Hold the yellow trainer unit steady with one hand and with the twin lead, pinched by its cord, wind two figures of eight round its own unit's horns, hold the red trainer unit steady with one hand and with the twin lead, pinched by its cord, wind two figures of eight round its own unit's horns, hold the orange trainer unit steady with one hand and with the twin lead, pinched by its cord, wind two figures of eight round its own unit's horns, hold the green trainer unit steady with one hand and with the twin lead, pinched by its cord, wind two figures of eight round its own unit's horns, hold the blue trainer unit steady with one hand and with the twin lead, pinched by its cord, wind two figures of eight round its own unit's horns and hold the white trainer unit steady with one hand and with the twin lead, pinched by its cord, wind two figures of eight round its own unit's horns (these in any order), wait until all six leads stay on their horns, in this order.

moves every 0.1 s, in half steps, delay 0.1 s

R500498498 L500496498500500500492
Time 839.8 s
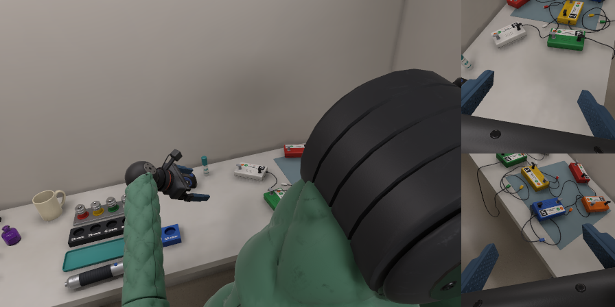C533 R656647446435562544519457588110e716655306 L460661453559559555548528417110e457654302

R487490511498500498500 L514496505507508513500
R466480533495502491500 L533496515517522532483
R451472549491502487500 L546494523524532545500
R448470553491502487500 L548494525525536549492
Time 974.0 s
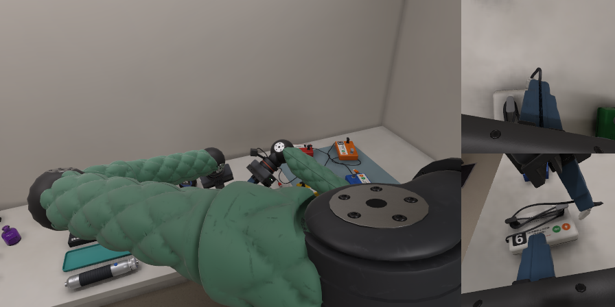C533 R493690475426556463455500589000e612676396 L474695486502590544595484527001e416592360

R584450543 L563506490502500504500
R586456543 L572508483502500504500
R580458540 L573514473504500502500
R567466533 L571528457504500502500
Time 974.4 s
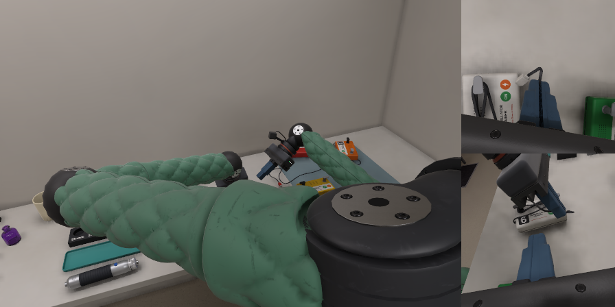C533 R511680483426556463455500589000e622675401 L487697483500589545595486527001e419595364

R552472525 L568536445502502504500
R541478516 L560536446
R529484511 L544526460502500502525
R519492508 L525516476
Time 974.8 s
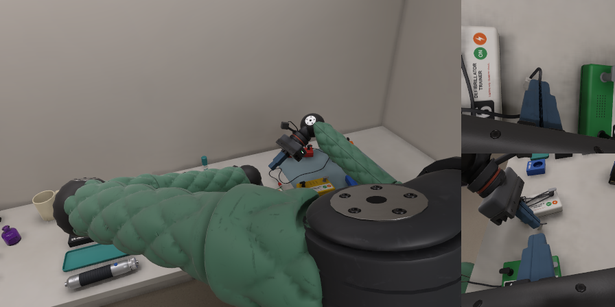C533 R520675488426556463455500589000e628673404 L498704474499588547596488526001e421602364

R508496503
hold
L502498498
hold
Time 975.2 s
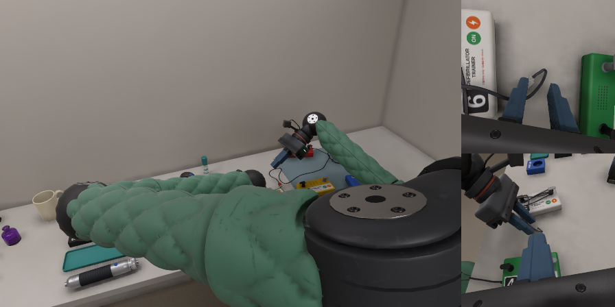C533 R522674489426556462455500589000e629673405 L501706471498588547596488526026e422604364

hold
hold
hold
hold
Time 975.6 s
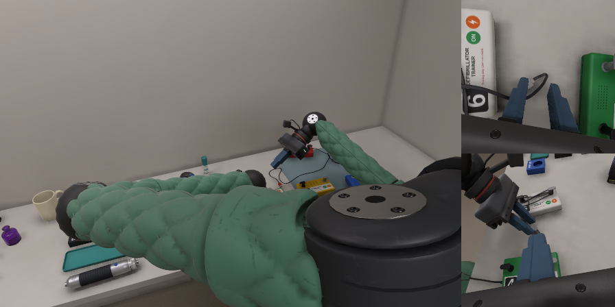C533 R522674489426556462455500589000e629673405 L502706471498588547596488526026e422604364

L500498498
hold
hold
hold
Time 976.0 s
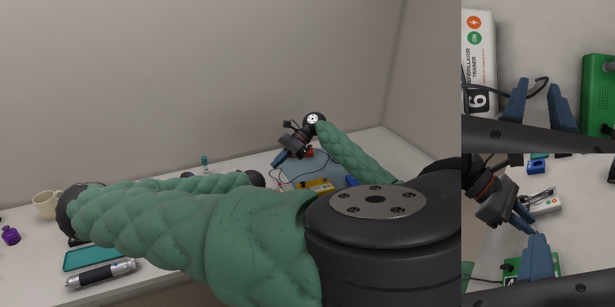C533 R522674489426556462455500589000e629673405 L501706471498588547596488526026e422604363

hold
hold
hold
hold
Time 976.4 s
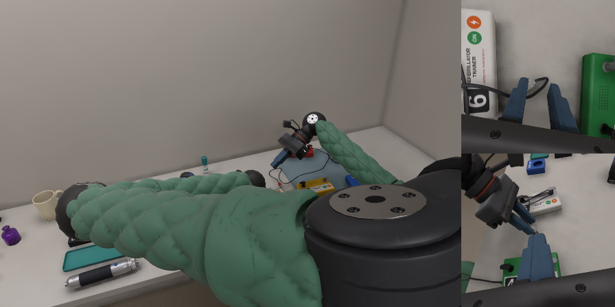C533 R522674489426556462455500589000e629673405 L501706471498588547596488526026e422604363

R504496498 L500460498500500500503
R506492499 L496422498500498502532
R512482499 L478406496496494504500
R518470502 L461422492492488503540e484454496
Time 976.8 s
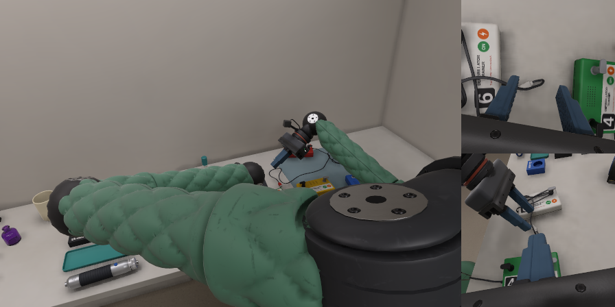C533 R523674489426556462455500589000e629673405 L500696471497588547596489527058e420600362

R523456506 L432448493489482505536e486460495
R527448507 L416480493489476507523e490474495
R529448507 L406508492487474509500e494490495
R525456507 L412520493489476509500
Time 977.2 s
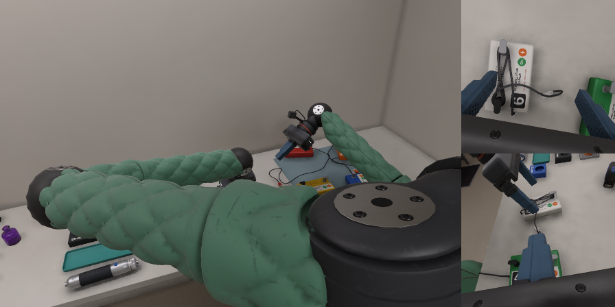C533 R528665491426556463455500589000e631672407 L485688470487591539591495541102e416591359

R516472504 L448516495493484505500
R508488499
hold
hold
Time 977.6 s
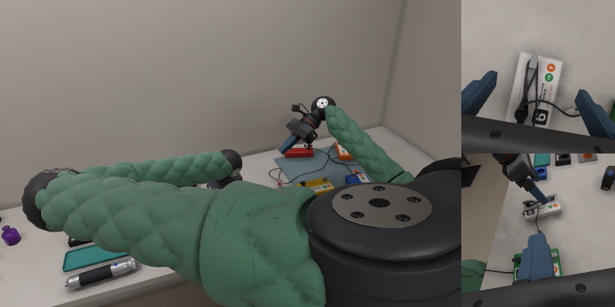C533 R530661492426556463455500589000e632671409 L475692470481592534587499550102e415591358

hold
hold
L502530500500502502500
L504564500500504500500
L506574499
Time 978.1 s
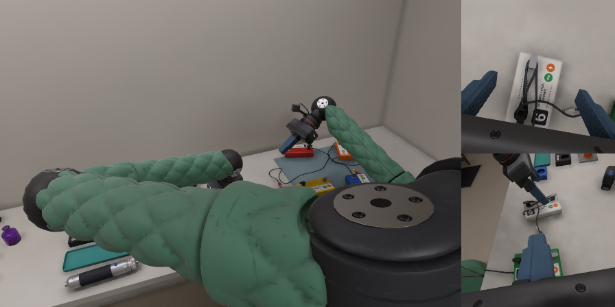C533 R530661491426556462455500589000e632671409 L475692470481592534587500550102e415592358

L502562498
L502546498
L502534498
L504516498
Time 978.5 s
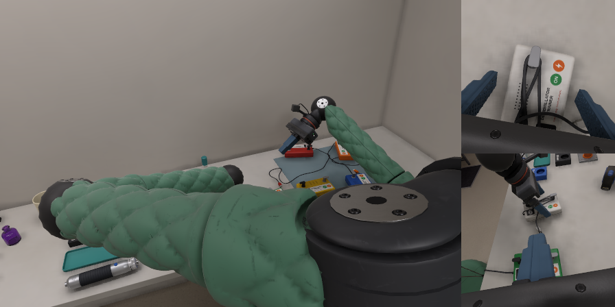C533 R530661492426556462455500589000e632671409 L475708470482592534588500548102e418599360

hold
hold
L502496498500500502466
hold
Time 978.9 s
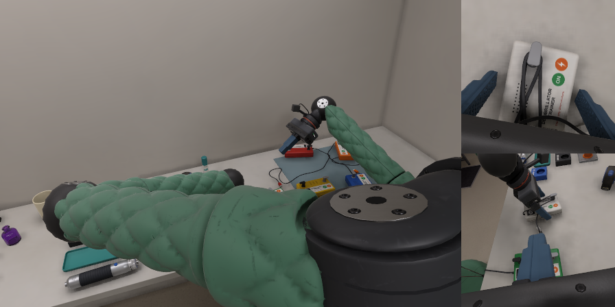C533 R530661491426556462455500589000e632671409 L476710470482592534588499548102e419601360

hold
hold
hold
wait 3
L502464498
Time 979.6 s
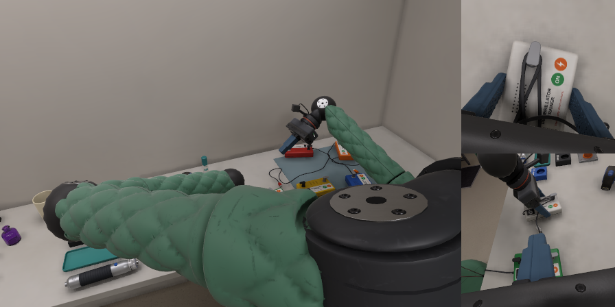C533 R530661491426556462455500589000e632671409 L476710470481592534588500548080e419601360

L502430500e493468505
L508408517500496500500
L514410538498492500500
L525434569498486498500
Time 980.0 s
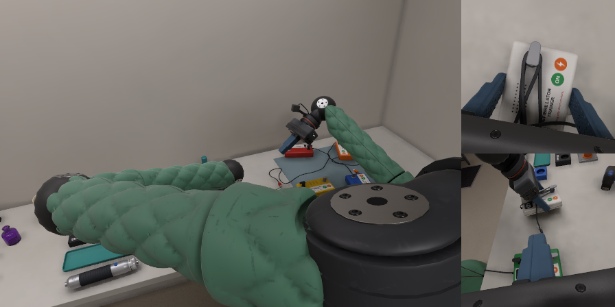C533 R530660491426556462455500589000e633671409 L476699471481592534587500549080e417595360

R504498500 L533460594498480498500
L536478604498476500500
L535476606500476500500e582510601
L534476602500476500500e585508595
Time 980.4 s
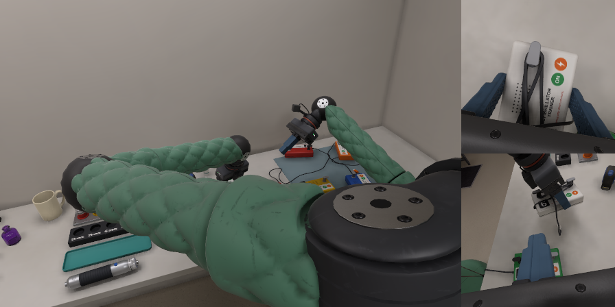C533 R530661492426556462455500589000e633671409 L482690489478593529580500560080e427594375

L534474602502476500500e593512594
R503494494 L536476600502476502500e601516591
L536474600502476502500e609514590
L536476602502476502500e621512593
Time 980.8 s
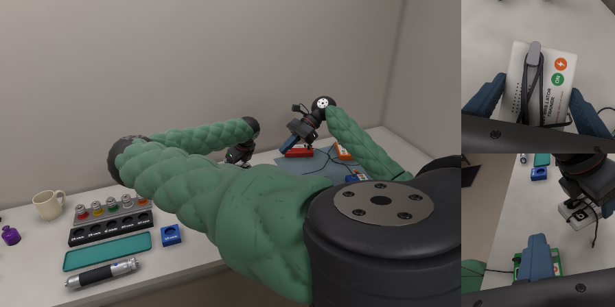C533 R530660492426556462455500589000e633671409 L488686511473593525568500573080e443594392

R502498500 L534476602502478502500
L535474606502478502500
L532482596502478502500
L522510565504482502500
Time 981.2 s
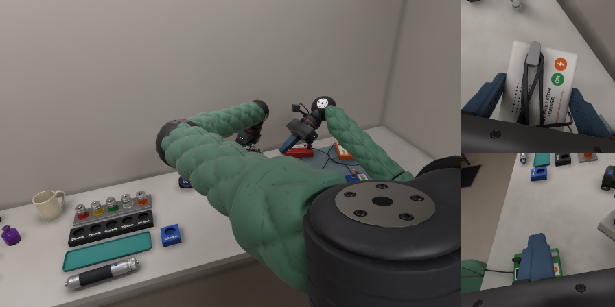C533 R530661492426556462455500589000e632671409 L496683533469593520555501584080e467595408

R502496496 L507546527504486502500
L487576487
R498496496 L478590462
L473590453e513556487
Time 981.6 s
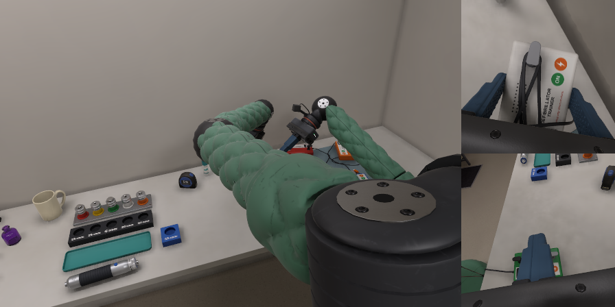C533 R531661492426556462455500589000e633671408 L499691542466592517546500589080e483601414

L480576460e521546492
L487552471
R502496498 L494534479500500500522
L499510490
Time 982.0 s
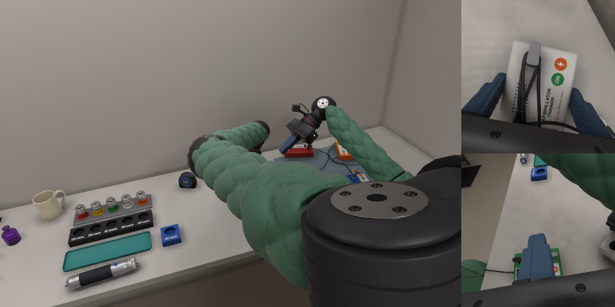C533 R530661491426556463455500589000e633671408 L494708534466592518546500589080e479609410

L501502494
hold
R500498498
hold
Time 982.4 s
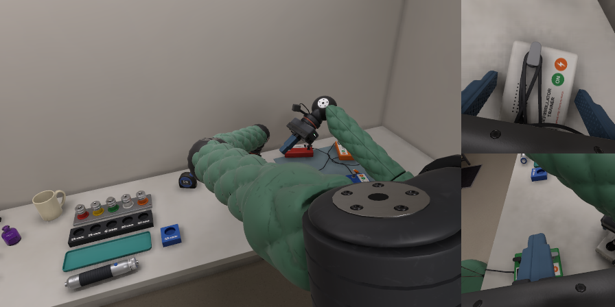C533 R530660491426556462455500589000e633671408 L494710533466592518546500589102e479610409

L500496496
hold
hold
hold
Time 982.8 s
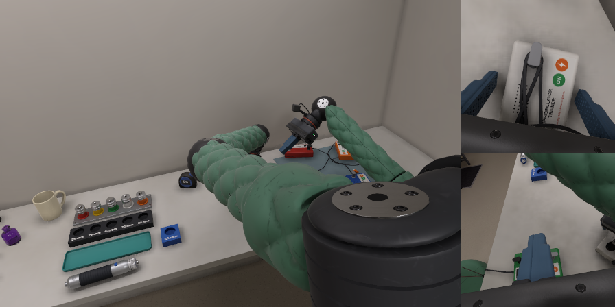C533 R530661492426556462455500589000e633671408 L494710533466592518546500589102e479610409

hold
hold
hold
hold
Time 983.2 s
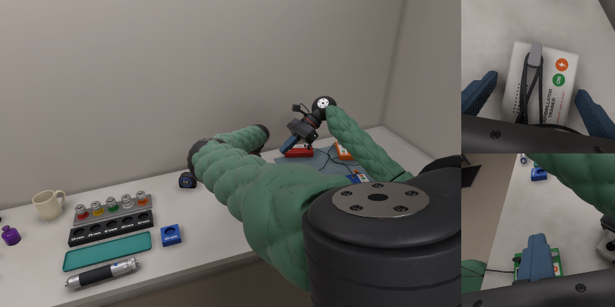C533 R530660492426556462455500589000e633671408 L494710533466592518546500589102e479610409

hold
hold
hold
hold
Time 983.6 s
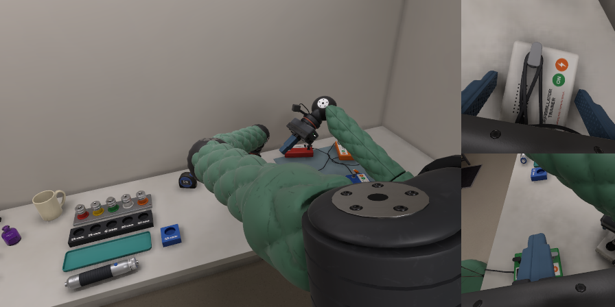C533 R530661492426556462455500589000e633671408 L494710533466592518546500589102e479610409

hold
hold
R521498514510496497510 L500482498
R541498532521492492515 L500466498
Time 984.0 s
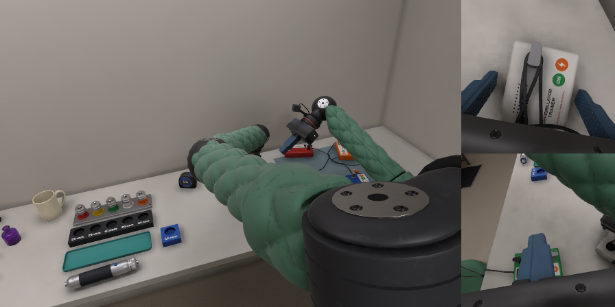C533 R530661492426556462455500589000e633671408 L494710533466592518546500589102e479610409

R558498546527490489500 L500454498
R563500551529488487508 L502452496
R567500553529488487500 L502450496
R567498553529486487509 L502452498
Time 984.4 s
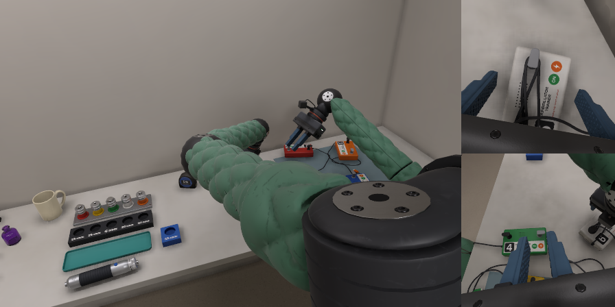C533 R541661500433567468448488585023e641666415 L494702533466592518546500589102e475606409

R567498553530486485500 L500452498e515484514
R567500553530484483509 L500450496500500500494
R567500555530484483500 L511452493500508500500
R567500555528484485509 L523460490500516500482
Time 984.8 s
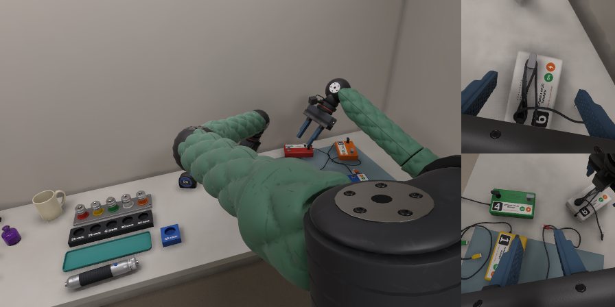C533 R553662511442578476440478577041e652659423 L494694533466592518546500589102e471600409

R567498555528482483500 L533462489502522500500
R567500553528482483508 L542466486502526498490
R565498553526482481500e533450535 L546468485502530500500
R567500553524482480509 L546468485504530500488
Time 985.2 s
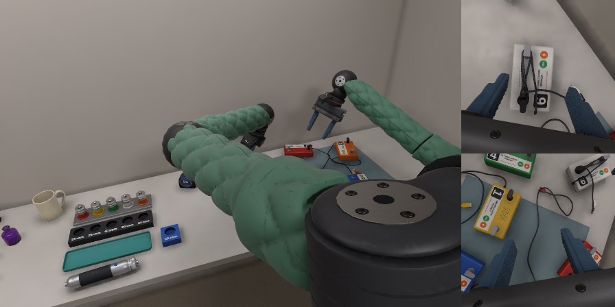C533 R569662524456589488426472561058e661651429 L501686531469592524559499581073e465597407

R569498555524482480500 L546466485504530502500
R565502553524482480509 L544468484504530502491
R567498555524480478500 L544468486504530502500
R567498553522480478508 L540470486504528502491e505490507
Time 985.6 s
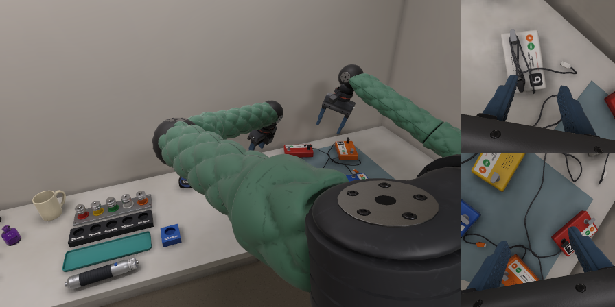C533 R584663536471596499415474546076e670643434 L510679528474591533575498566052e461593405

R565498555520480478500 L537472488504524502500
R567500555520480478509 L537472488506522503491
R567498555521480476500 L536476486504522504500
R569500555521480476509 L536474486504524504492
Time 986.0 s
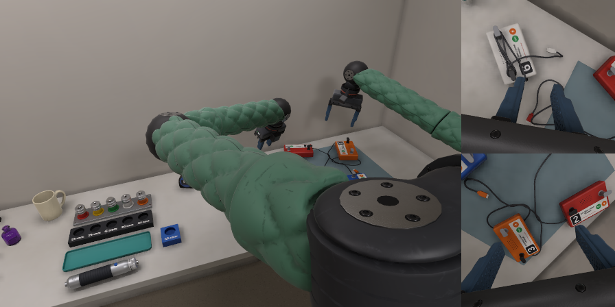C533 R598664548485598511406483529093e676635438 L519674526478589540586498551034e458589405

R567498555519480476500 L533472487506524505500
R563498551517482476500 L531474487506520505500
R539494530512490485500 L519482492504512502500
R511496507505496494500
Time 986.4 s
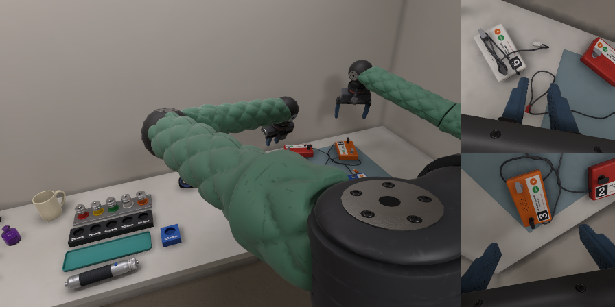C533 R613665560501597522401498513102e681629440 L526669524482587547593500536026e456586404

hold
L498498496
hold
hold
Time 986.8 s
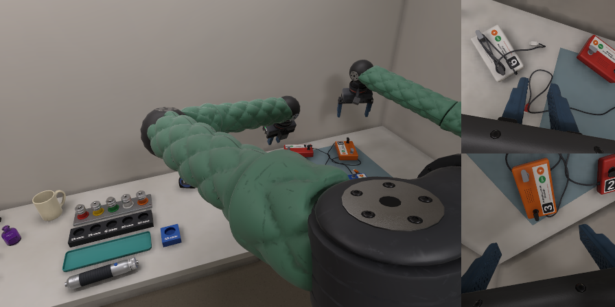C533 R615665561503597524401500511102e681628440 L527668524483586547594500534026e456586404

hold
R494496495 L498496496
hold
hold
hold
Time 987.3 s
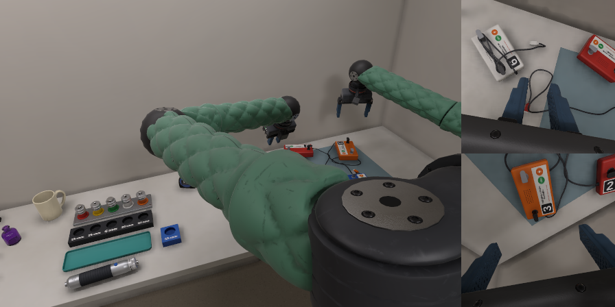C533 R614665561503597524401500511102e681628440 L527668523483586547594500534026e456586404

R498498496 L498498498
R498506496e481502510 L498508496e517518510
R500522498e481518512 L498524496e517534510
R500536498e477534510 L500538498e517552510
R498548498e475542508 L498548498e517560508
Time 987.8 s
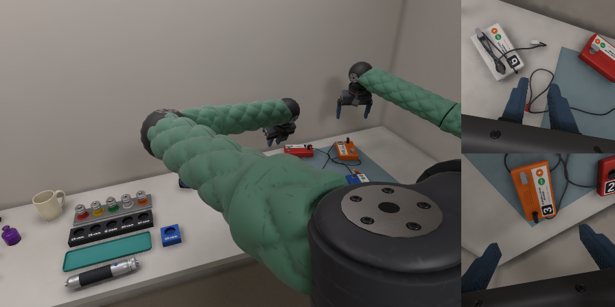C533 R614666561503597524401500511102e681630441 L527670523483586547594500534026e456588404

R498546498e475540508 L498548498e517556508
R498542496e477540508 L498544496e515554508
R498536496e477538508 L500538496e515552508
R498536496e477538508 L498536496e515552508
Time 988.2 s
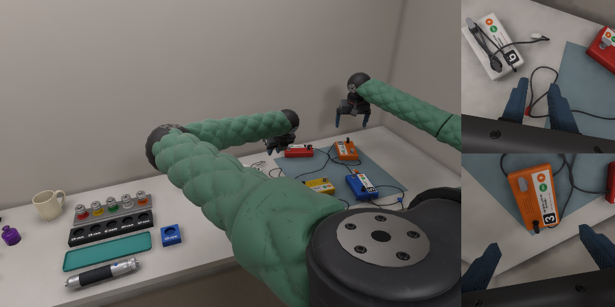C533 R614677561503597524401500512102e681640440 L527681524483587547594500534026e456598404

R498534498e477536510 L498534496e515550508
R500538498e477540510 L498538498e515554508
R500540498e477542508 L500542498e517556508
R498534498e477540508 L500536498e515554508
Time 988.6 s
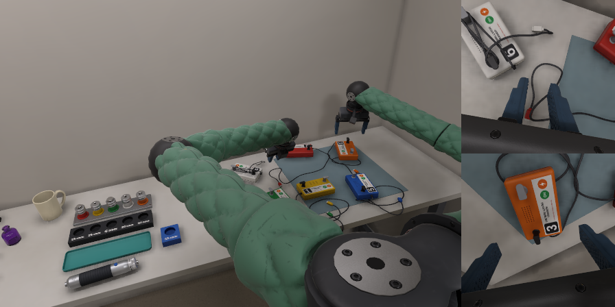C533 R614687561503597524401500511102e681648441 L527690523483586547594500534026e456606404

R498520498e479530510 L498522498e513542507
R498506496 Le511524507
hold
hold
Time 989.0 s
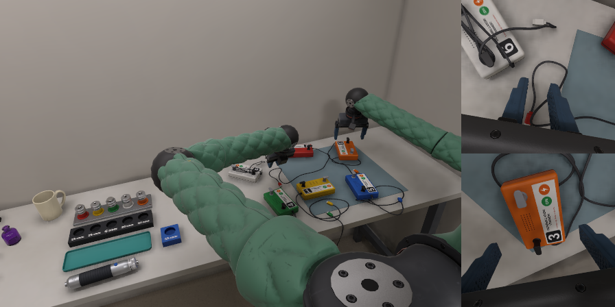C533 R614693561503597524401500511102e681655441 L527696524483586547594500534026e456613404

L500498496
hold
L500508498498496500497
L500530498496484500500
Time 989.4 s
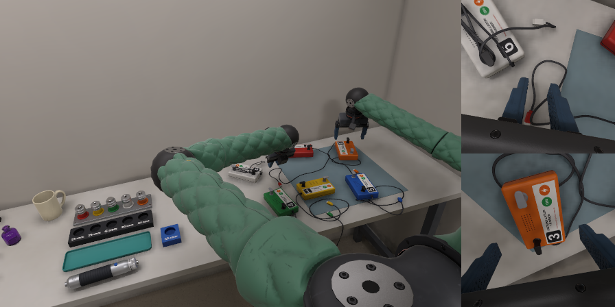C533 R614692560503597524401500511102e681655441 L527696523483586547594500534026e456613404

L502552496496474498500
L502564496496472498500
L500556496498478500500
L498546496
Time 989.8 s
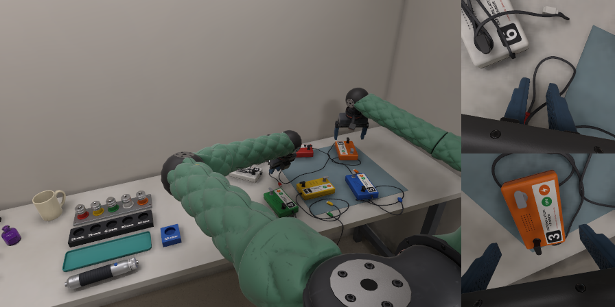C533 R614692561503597524401500511102e681655441 L527705524478588542588500548023e462619407

L498530496500496500500
L498512496500500500497
hold
hold
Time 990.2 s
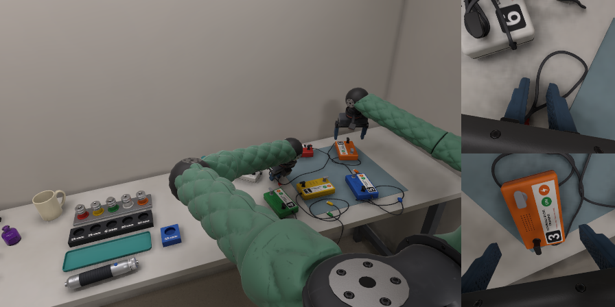C533 R614692561503597524401500511102e681655441 L527713523475588540585500553023e465623407

L500498498500500500480
hold
hold
hold
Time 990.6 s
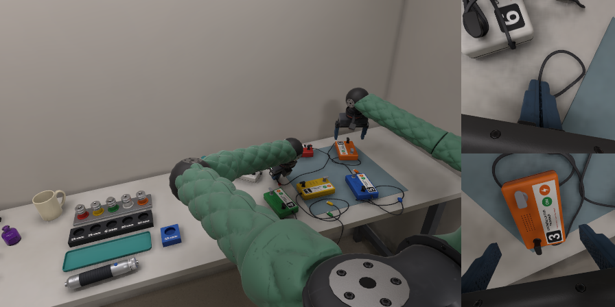C533 R614692561503597524401500512102e681655441 L528713523475588540585500552001e465623407

L498490498
L498466498
L498438498
L500412496e497462506
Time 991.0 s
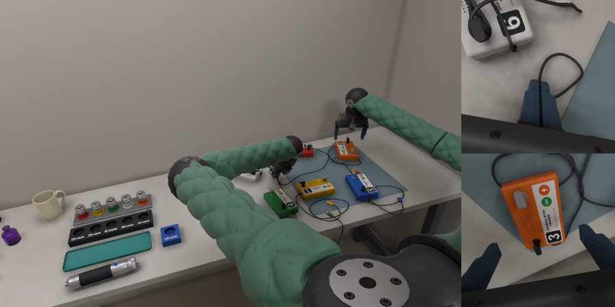C533 R614692561503597524401500511102e681655441 L527709523475588540585500552001e464622407

L503398492500502498500e493456505
L505388486500506496500e486452501
L504386480500508496500
L506386479502508496500
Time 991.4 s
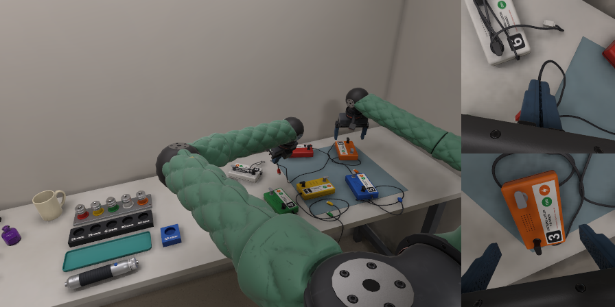C533 R614692561503597524401500511102e681655441 L528688521478588541587499550001e459611406

L508390479502508496500
L508386479502510496500
L508386477502510496500e485456492
L508388477502510496500e487452493
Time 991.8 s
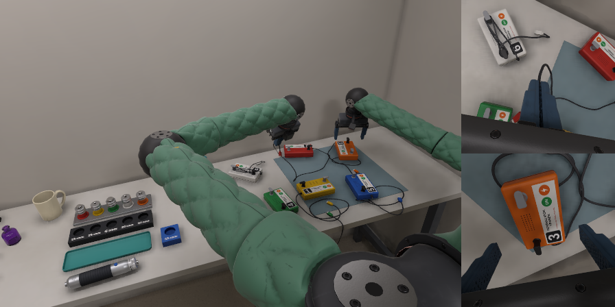C533 R614692561503597524401500511102e681655441 L530664517483588544590495544001e452600403

L511390471503510494500
L512394457503508494500
L514402441500508496500
L515414427500508496500
